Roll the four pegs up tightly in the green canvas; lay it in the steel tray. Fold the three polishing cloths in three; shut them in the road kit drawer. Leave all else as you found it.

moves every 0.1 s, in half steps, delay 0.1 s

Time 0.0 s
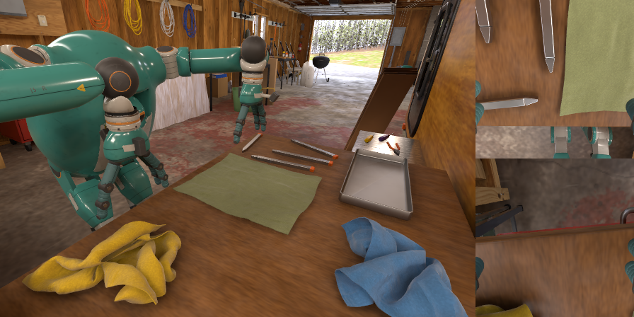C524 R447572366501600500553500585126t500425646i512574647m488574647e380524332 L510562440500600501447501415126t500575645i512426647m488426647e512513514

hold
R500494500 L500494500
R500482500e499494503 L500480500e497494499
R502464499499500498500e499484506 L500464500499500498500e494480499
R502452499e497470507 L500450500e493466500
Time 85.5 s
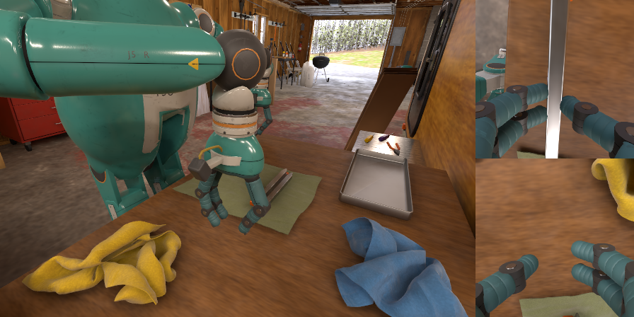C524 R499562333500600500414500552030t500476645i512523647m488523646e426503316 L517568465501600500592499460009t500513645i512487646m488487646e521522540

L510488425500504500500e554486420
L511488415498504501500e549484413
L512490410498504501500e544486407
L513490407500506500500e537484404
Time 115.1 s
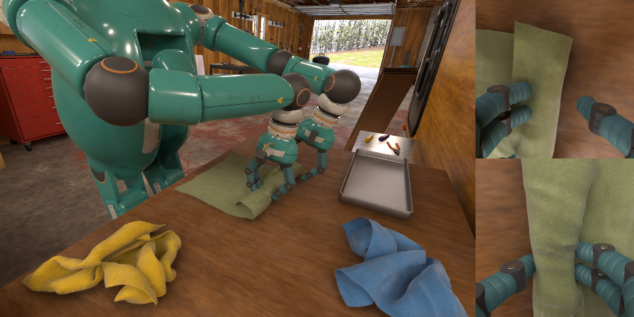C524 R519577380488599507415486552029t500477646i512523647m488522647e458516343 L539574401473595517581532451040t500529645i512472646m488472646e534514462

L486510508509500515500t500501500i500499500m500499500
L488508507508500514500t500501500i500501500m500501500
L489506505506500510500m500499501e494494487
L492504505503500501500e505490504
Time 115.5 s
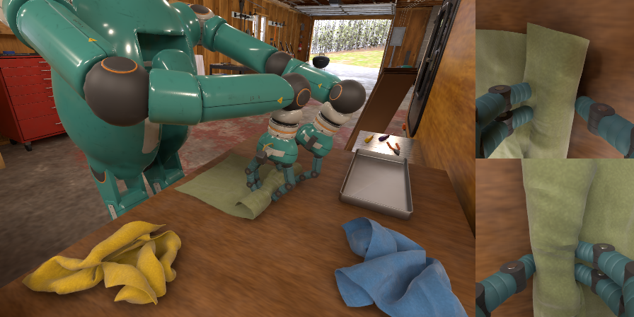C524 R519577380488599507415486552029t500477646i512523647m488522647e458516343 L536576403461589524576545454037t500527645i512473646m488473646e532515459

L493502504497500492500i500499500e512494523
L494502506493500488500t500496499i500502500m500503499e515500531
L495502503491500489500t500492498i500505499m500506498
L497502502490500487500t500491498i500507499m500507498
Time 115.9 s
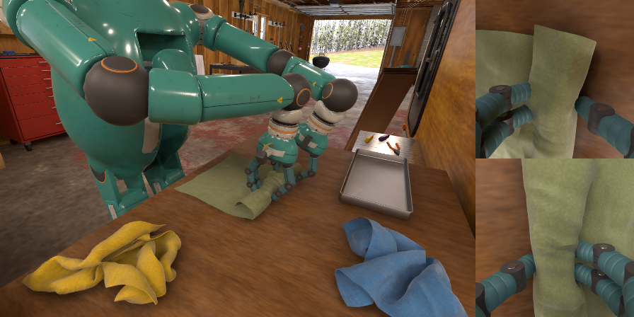C524 R519576380488599507415486552029t500477646i512523647m488522647e458516343 L534577404466591522578541453036t500527645i512474646m488474647e534514462

L495504503491500485500t500494499i500505499m500505499
L495502503491500485500t500497500i500502500m500503500
L497504502491500485500t500498500i500501500
L498504501491500485500t500499500m500502500
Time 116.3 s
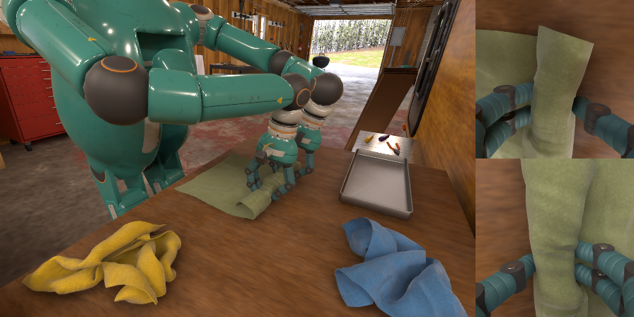C524 R519577380488599507415486551029t500477646i512522647m488522647e458516343 L534577405476596515582529450029t500523644i512477646m488476646e536514469

L498504501491500485500i500500501
L498504501492500486500t500500501m500501500
L498502501494500490500
hold
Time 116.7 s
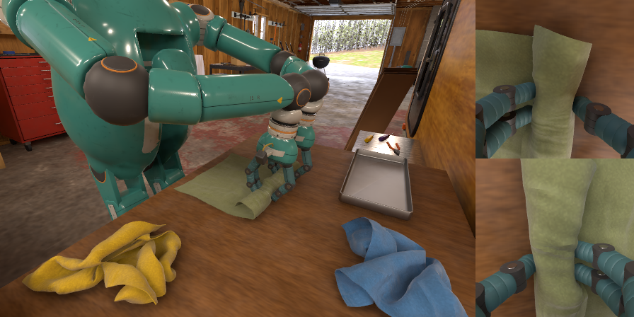C524 R519577380488599507415486551029t500477646i512522647m488522647e458516343 L533578405487599509584516448030t500524645i512477647m488476646e537515474

hold
hold
Lt500496499i500503499m500504500
Lt500492497i500506498m500507499
Lt500488496i500508497m500509498
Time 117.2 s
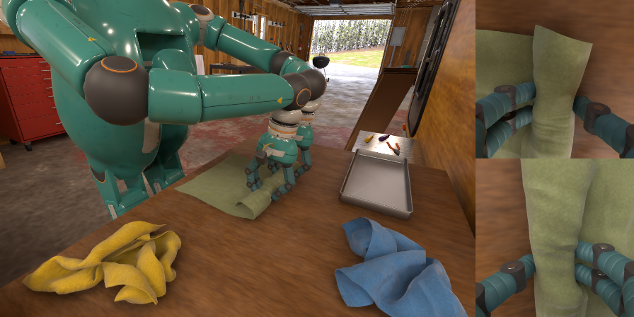C524 R519577380488599507415486551029t500477646i512522647m488522647e458516343 L533578405489599507585513448029t500524646i512478646m488477646e537515475

Li500508498m500509498
hold
hold
hold
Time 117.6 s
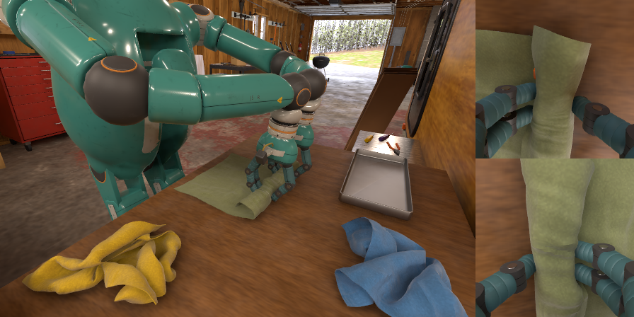C524 R519576380488599507415486551029t500477646i512522647m488522647e458516343 L533577405489599507585513448028t500523645i512478646m488477646e537515475

hold
R500502500496500493500 L500504500496500493500
R498500501492500486500 L499502503492498486500
R495500503488500481500 L498502504488498481500
R495500503486500478500 L495502503488500477500
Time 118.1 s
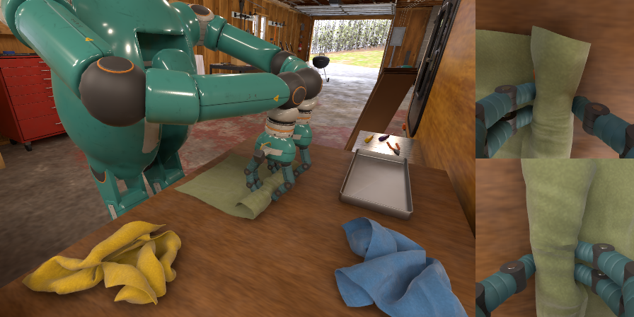C524 R519576380492600505415490552029t500477646i512522647m488522647e457516341 L533577405492600505585509448028t500523645i512478646m488477646e538515477

R495498503486500478500 L495502503486500478500t500492498i500505499m500507499
R495500503486500478500 L495502503486500478500t500494498i500504499m500506499
R495500503487500480500 L496500505486500478500t500493498i500505499m500507499
R497498502488500481500 L495500503487500480500t500491498
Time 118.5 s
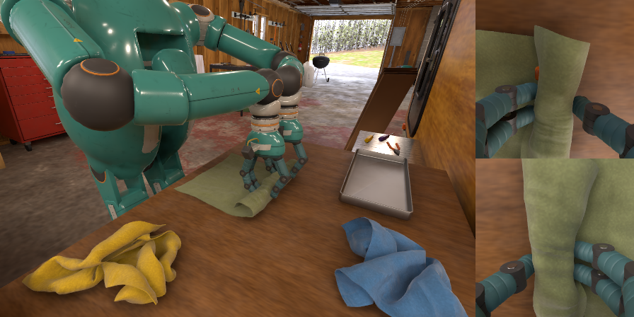C524 R518576380510599494415512552029t500477646i512522647m488522647e453517338 L532577405510599494585489448028t500523645i512478646m488477646e539515482

R497498502488500481500 L495502503487498480500t500490497i500506498m500508498
R495498503487500480500 L495500503487498480500t500489497i500507498m500509498
R495498503487500480500 L495500503487500480500t500489496
R495498503488500481500 L497500502487500480500
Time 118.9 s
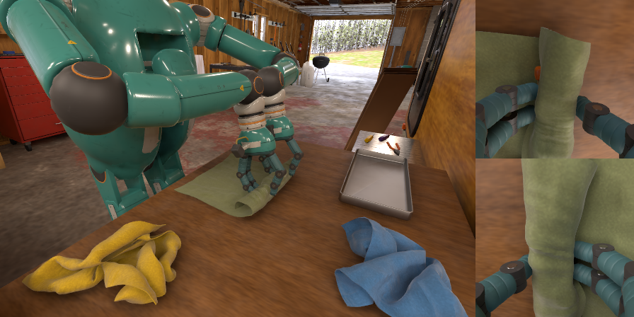C524 R517576381522596486418526550028t500477646i512522647m488522647e451518336 L532577406523596486582473450028t500523645i512479646m488478646e539516486

R495498503488500481500 L497500502488500481500
R495498503487500480500 L495500503488500481500
R495500503487500480500 L495502503487500480500
R496500505488500481500 L498502504487500480500
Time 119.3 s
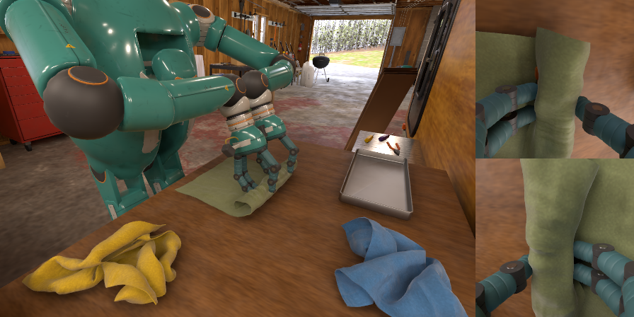C524 R516575381536590477423543547029t500476646i512522647m488522647e449519335 L531576406537590477577457453028t500523645i512479646m488477646e538518488

R496500505488500481500 L498502504489498479500
R495500503487500480500 L497502502489498479500
R495500503487500480500 L497502502488500481500e496512500
R497498502488500481500 L493500500487502482500e514468477
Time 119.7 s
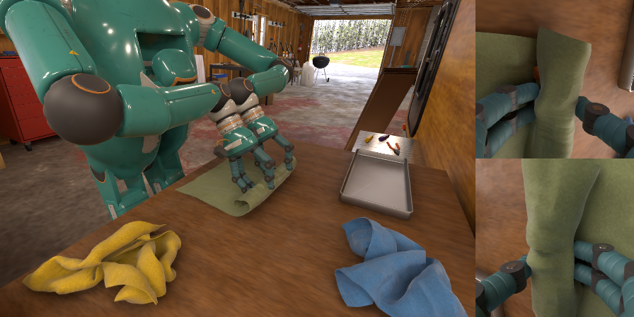C524 R516575382551580468432560541029t500476646i512522647m488522647e448522336 L530575407552579469568439459028t500523645i512478646m488477647e537522489

R497498502489500483500 L492500498488500484500e530410439
R497498502491500485500 L491502496492500486500e527382410
R499498503493500488500 L498500501493500488500i500508498e512394413
L502500503e503438448
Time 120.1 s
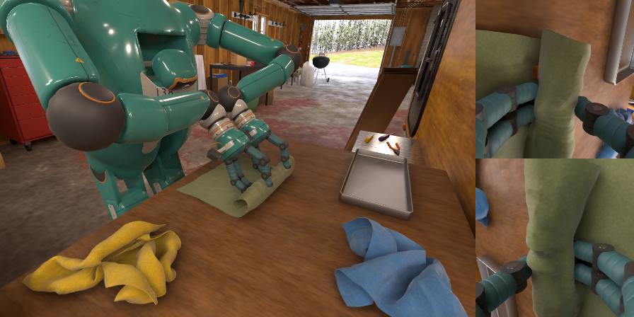C524 R515574382561569461441572536028t500477646i512522647m488522647e448524337 L529575407561569462559428464028t500523645i512478646m488477647e541507479

Le501478483
R500500500500500500500
hold
hold
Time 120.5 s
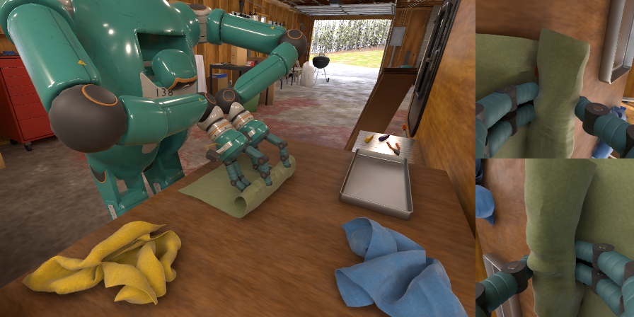C524 R515574382563567460443574534028t500478645i512523647m488523647e448525338 L529575407563567461557425466029t500523645i512478647m488476647e541499472

hold
L501500494508500509500t500490497i500507498m500510497
L501498490513500520500t500498499i500500499m500502498
L499498491513500525500t500509501i500489501m500492500
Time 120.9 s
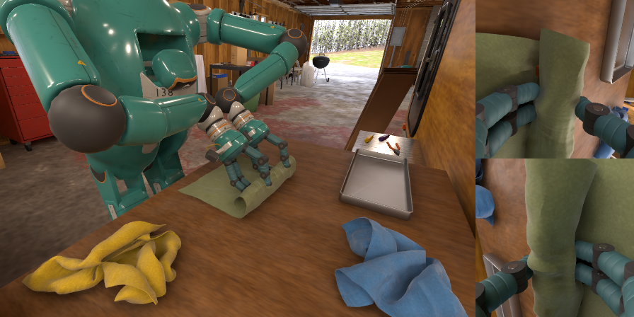C524 R515574382563567460443574534028t500478645i512523647m488523647e448525338 L529575407562569462559428464028t500523645i512479646m488477647e542498472

L500500493513500520500t500516501i500483501m500486500
L502500496511500517500t500516500i500483500m500485500
L502498499509500515500t500509500i500491500m500491500
L503498501509500515500
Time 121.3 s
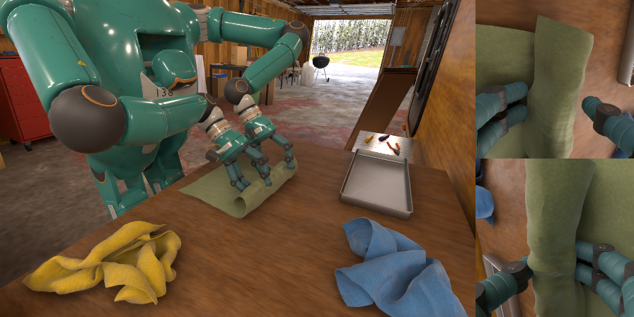C524 R515574382563567460443574534028t500478645i512523647m488523647e448525338 L529575406550581469569441458054t500536646i512466647m488466647e543493474

L502498499509500515500i500498500e501478502
L502498499508500514500i500499500
L502498499508500514500
L502500499508500514500
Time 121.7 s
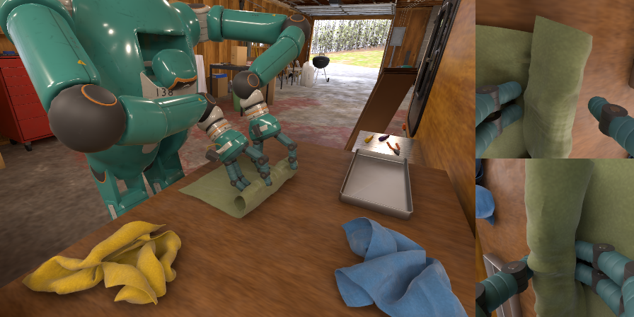C524 R515574382563567460443574534028t500478645i512523647m488523647e448525338 L529575406541588475575452454060t500539646i512462647m488462647e543489475

L503500498508500514500
L503500498512500519500
L503498498515500524500
L503498498516500525500
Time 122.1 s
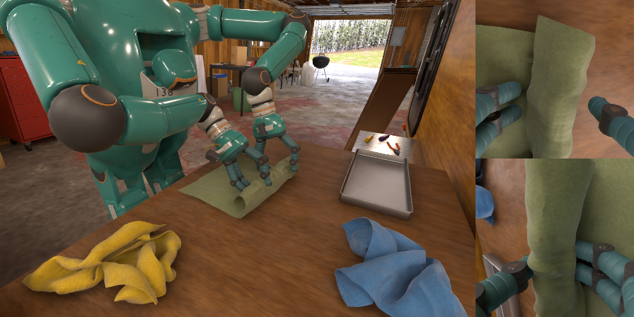C524 R515574382563567460443574534028t500478645i512523647m488523647e448525338 L529575406530594482580465451061t500539646i512462647m488462647e543487475

L503498498517500527500e497488492
L503500498517500527500
L505500497516500525500
L503502498516500525500
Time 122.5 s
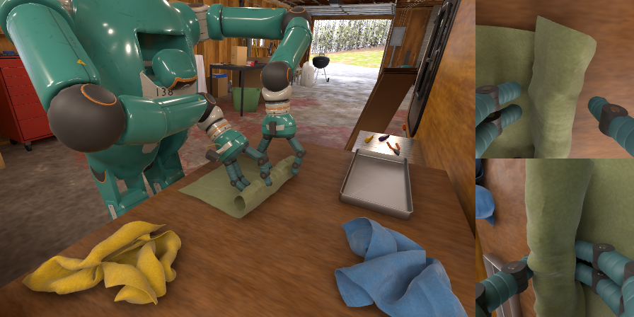C524 R515574382563567460443574534028t500478645i512523647m488523647e448525338 L530574405511599494585488448061t500540646i512462647m488462647e543485474

L503500498516500525500
L503500498516498525500
L503500498517498527500
L502502499517500527500
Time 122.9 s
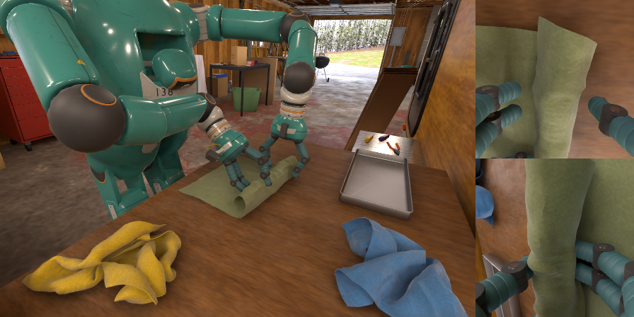C524 R515574382563567460443574534028t500478645i512523647m488523647e448525338 L530574405494600505585508448061t500540646i512462647m488462647e542488470

L503502498516500525500t500496500i500504500m500504500
L503502498516500525500t500497500i500502500m500502500
L503502498516500525500t500497500i500503500m500503500
L503504498516500525500t500496500i500503500m500503500
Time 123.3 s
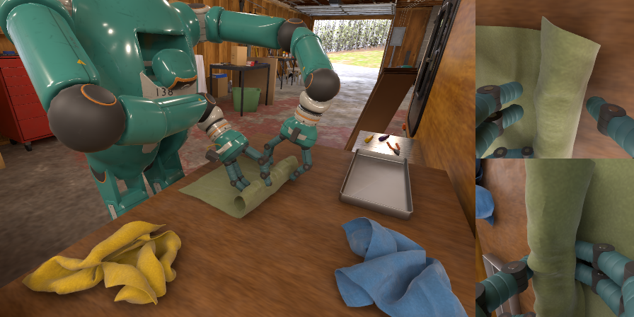C524 R515574382563567460443574534028t500478645i512523647m488523647e448525338 L530574405471594518581534452056t500537646i512464647m488464647e539494464

L502502499515500524500t500492498i500506499m500506499
L500502500509500515500t500497500i500502500m500502500
Lt500502500i500499500m500499500
hold
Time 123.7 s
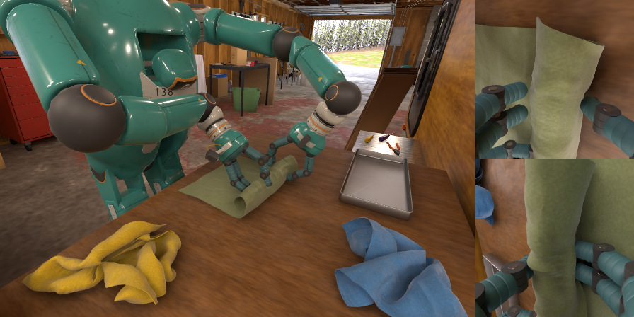C524 R515574382563567460443574534028t500478645i512523647m488523647e448525338 L531575405457586527574551456048t500532645i512468646m488468646e535499456

Lt500503500i500499500
Lt500501500
hold
Lt500499500i500501500m500501500
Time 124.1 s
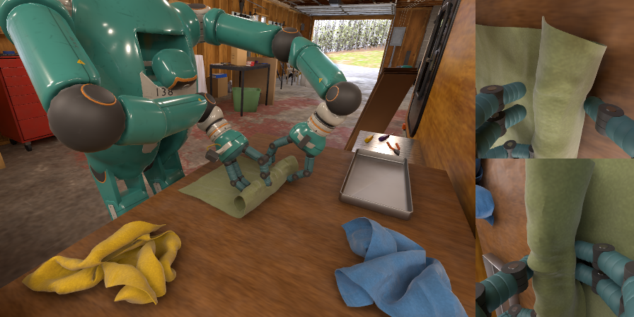C524 R515574382563567460443574534028t500478645i512523647m488523647e448525338 L530575405456586527573552456052t500535645i512466646m488466646e535499456

L502500499t500495500i500505500m500505500
L503502498t500494500i500506500m500506500
L503504498t500488500i500512500m500512500
Lt500488500i500512500m500512500
L500502500t500491500i500507500m500507500
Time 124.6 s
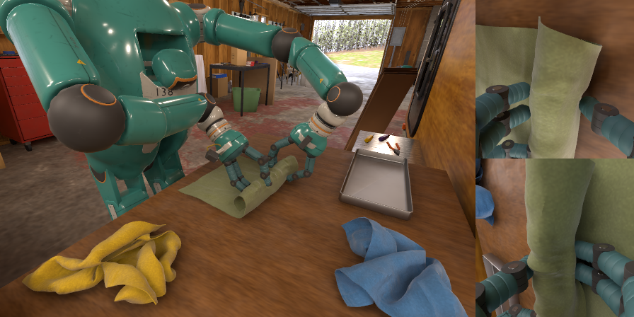C524 R515574382563567460443574534028t500478645i512523647m488523647e448525338 L531575405456586527574551456043t500531645i512471646m488471647e535500455

Lt500496499i500503499m500503499
L500500500t500491497i500506498m500507498
Lt500488496i500509498m500510498
Lm500509498
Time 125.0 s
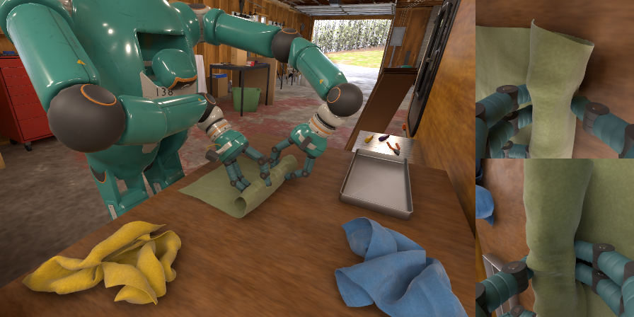C524 R515574382563567460443574534027t500479645i512523647m488523647e448525338 L531575405456586527574551456026t500522645i512480646m488479646e535500455

Li500508498
hold
hold
R503498501507500512500t500510497i500490497m500489497
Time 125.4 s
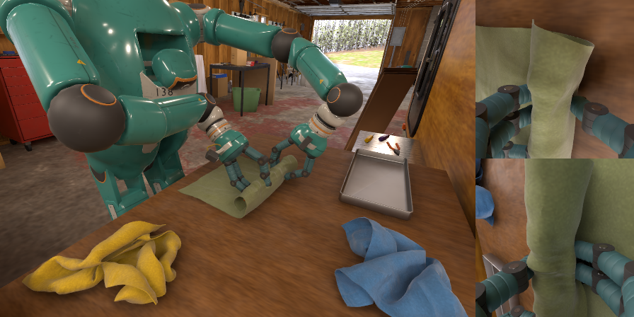C524 R515574382563567460443574534027t500479645i512523647m488523647e448525338 L531575405456586527574551456025t500522645i512480646m488479647e535500455

R503496501514500522500t500502499i500497498m500496498
R502496499516500523500t500489500i500509499m500508499
R502496499513500520500t500482501i500516500m500515500
R502498499511500517500t500482500i500515500m500516500
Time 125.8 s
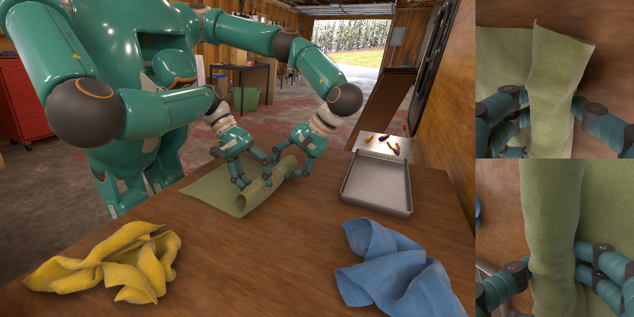C524 R515574382554577466434564540030t500477645i512524646m488524647e448522336 L531575405456586527574551456024t500521645i512481646m488480647e535500455

R502498499509500515500t500490500m500509500
R500500496509500515500t500497500
R500500496508500514500i500501500
R500500496508500514500
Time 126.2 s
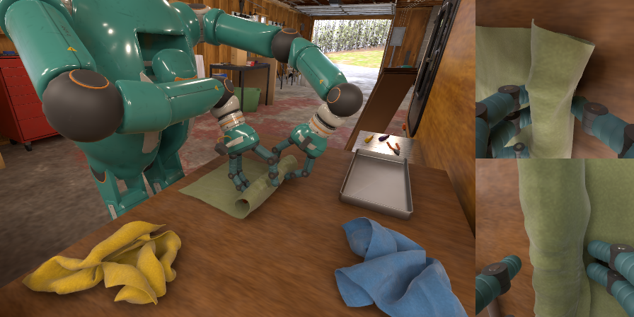C524 R515573382545585471428553544060t500461645i512538647m488537647e449520335 L531575405456586527574551456024t500522645i512481646m488480647e535500455

R500498493508500514500
R500498493508500514500
R500498496508500514500
R500498496512500519500
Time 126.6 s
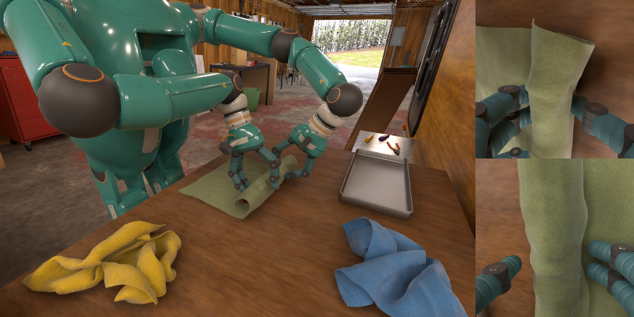C524 R515574381535591478422541547060t500461646i512538647m488538647e449518334 L531575405456586527574551456024t500522645i512481646m488480647e535500455

R500498493515500524500
R503498493516500525500
R501500494516500525500
R501500494516500525500
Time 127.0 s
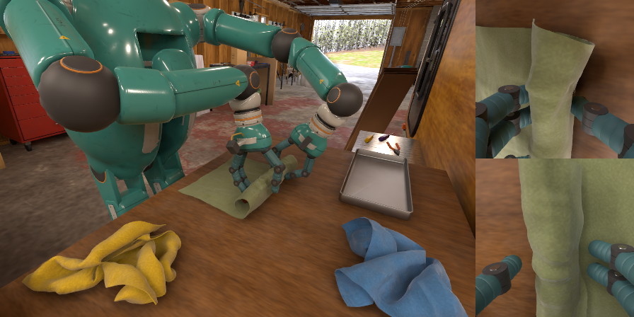C524 R515573380519597488417523551060t500461646i512538647m488538647e450516334 L531575405456586527574551456024t500522645i512481646m488480647e535500455

R503500493516500525500
R501500494516500525500
R502500496516500525500
R503500498516500525500
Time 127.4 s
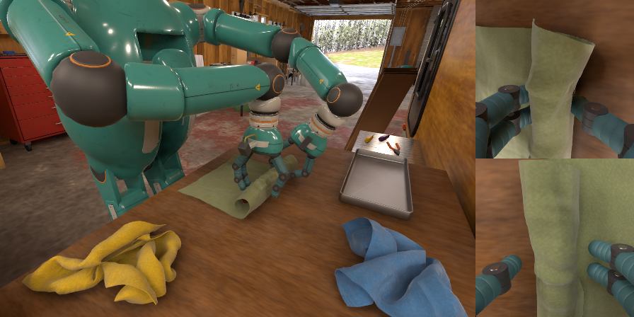C524 R515573379500600500415500552060t500461646i512538647m488538647e453515336 L531575405456586527574551456024t500522645i512481646m488480647e535500455

R506500499516500525500
R505500497516500525500
R503502498516500525500t500504500i500496500m500496500
R503502498514500527500i500498500m500497500
